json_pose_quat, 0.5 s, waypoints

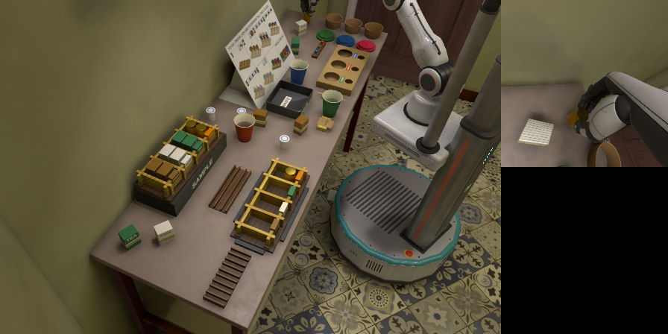R 885 -146 77, 0 0 -100, 94 -35 0, 29, tips 21 43 176, 33 93 178, 9 92 178, -14 57 85, -30 57 76. Base. Camera -486 1440 1188, 50 -44 -75, -65 -76 1
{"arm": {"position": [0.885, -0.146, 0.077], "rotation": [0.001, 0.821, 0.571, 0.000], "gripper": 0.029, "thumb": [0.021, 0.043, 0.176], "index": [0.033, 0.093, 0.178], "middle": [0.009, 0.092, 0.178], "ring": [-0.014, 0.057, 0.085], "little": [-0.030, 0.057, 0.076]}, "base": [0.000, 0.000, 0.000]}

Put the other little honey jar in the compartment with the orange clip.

{"arm": {"position": [0.841, -0.113, 0.150], "rotation": [-0.002, 0.796, 0.605, 0.000], "gripper": 0.014, "thumb": [0.022, 0.051, 0.174], "index": [0.033, 0.088, 0.177], "middle": [0.008, 0.088, 0.176], "ring": [-0.015, 0.059, 0.080], "little": [-0.030, 0.059, 0.073]}}
